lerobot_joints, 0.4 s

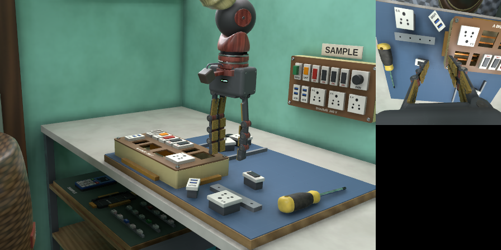R joints -3 18 33 86 1 43 -30, 615 40 98, 0 1 -100, -54 84 1, 55. Torso joints 218. Camera 304 -818 380, 24 94 -25, 97 -24 2
{"j1.pos": -3.4, "j2.pos": 17.6, "j3.pos": 32.9, "j4.pos": 86.4, "j5.pos": 1.1, "j6.pos": 42.6, "j7.pos": -29.9, "grip.pos": 42, "t1.pos": 217.5}

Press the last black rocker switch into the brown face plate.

{"j1.pos": 0.7, "j2.pos": 22.2, "j3.pos": 31.1, "j4.pos": 81.1, "j5.pos": 0.5, "j6.pos": 44.7, "j7.pos": -16.1, "grip.pos": 41, "t1.pos": 217.5}
